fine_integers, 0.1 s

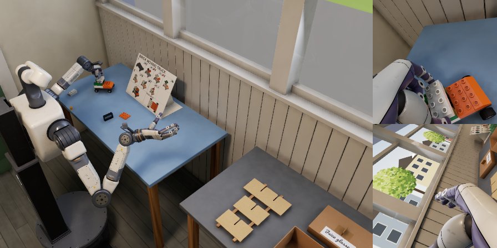R 480 -470 367, 93 -1 36, -2 -100 1, 96, tips 15 -12 123, 21 106 124, 4 106 125, -13 107 122, -28 104 102. L 630 487 93, 11 -13 -99, -74 -67 1, 38, tips 15 -12 125, 15 -85 126, 6 -45 63, -10 -43 56, -22 -42 51. Base. Camera -289 -1476 1410, 51 57 -65, 74 -67 -2
48030,-47021,36659,17629,-53,25757,9600,1494,-1204,12306,2112,10566,12424,394,10634,12532,-1255,10669,12162,-2814,10437,10222,63026,48662,9311,27925,-12396,2360,3833,1502,-1201,12450,1521,-8540,12560,617,-4528,6294,-991,-4317,5578,-2187,-4207,5087,0,0,0

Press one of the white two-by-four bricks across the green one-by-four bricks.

48035,-47022,36640,17627,-54,25758,9600,1492,-1200,12307,2113,10562,12425,393,10631,12533,-1256,10666,12164,-2815,10434,10224,63031,48659,8996,27924,-12389,2360,2329,1549,-2649,12263,1607,-7152,12478,618,-4496,6276,-1021,-4256,5602,-2134,-4165,5117,2,-7,0
